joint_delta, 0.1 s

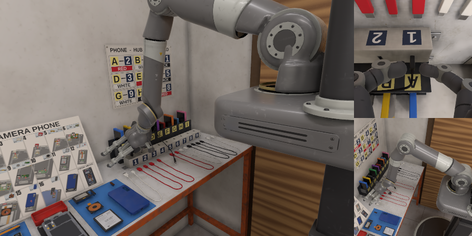R joints -4 61 -1 106 10 -27 -79, 709 24 845, 60 0 -80, 6 100 4, 19, tips 0 -22 158, 30 124 157, 0 20 160, -30 125 157. Torso joints 901. Base. Camera -108 535 1267, 68 -68 -27, -72 -70 -4

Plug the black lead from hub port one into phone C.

R499485500527504486505501t500500500i500501499m500501500r500500500 B500500500
